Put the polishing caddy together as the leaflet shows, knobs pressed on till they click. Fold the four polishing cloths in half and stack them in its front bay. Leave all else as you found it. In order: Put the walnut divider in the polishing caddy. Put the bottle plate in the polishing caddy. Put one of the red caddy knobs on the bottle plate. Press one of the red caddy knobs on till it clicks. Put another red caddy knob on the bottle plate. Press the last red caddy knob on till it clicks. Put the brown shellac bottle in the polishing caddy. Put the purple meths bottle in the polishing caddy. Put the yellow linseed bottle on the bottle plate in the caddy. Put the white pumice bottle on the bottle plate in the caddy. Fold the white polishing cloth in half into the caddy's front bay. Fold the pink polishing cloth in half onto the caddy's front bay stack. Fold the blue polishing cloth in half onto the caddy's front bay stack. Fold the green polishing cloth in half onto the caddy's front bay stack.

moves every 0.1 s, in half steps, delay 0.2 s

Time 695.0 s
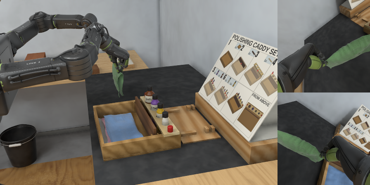C522 R473600568495599516597501524000t515538626i517551626m507545563r490543556l478542551e446564477 L462599615501600494403499476000t515461625i516447626m506455563r490457556l478458551e365554639

hold
hold
hold
hold
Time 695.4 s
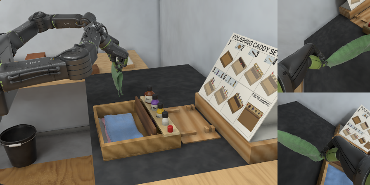C522 R473599567495599516597501524000t515538626i517551626m507545563r490543556l478542551e446564476 L462599614501600494403499476000t515461625i516447626m506455563r490457556l478458551e365553639

R497498499
R498498501
hold
hold
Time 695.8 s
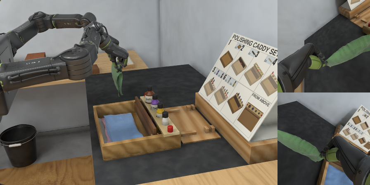C522 R473599567495599516597501524000t515538626i517551626m507545563r490543556l478542551e446564477 L462599614501600494403499476000t515461625i516447626m506455563r490457556l478458551e365553639

hold
R498498496502500499500
hold
hold
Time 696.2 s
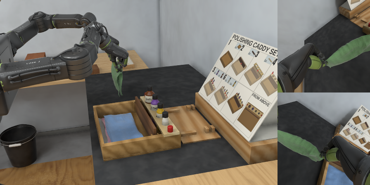C522 R473599568495599516597501524000t515538626i517551626m507545563r490543556l478542551e446564476 L462599615501600494403499476000t515461625i516447626m506455563r490457556l478458551e365553639

R496494495 L496496495
R495492493 L493494494
R492492492 L492490492
R492492492 L493490490
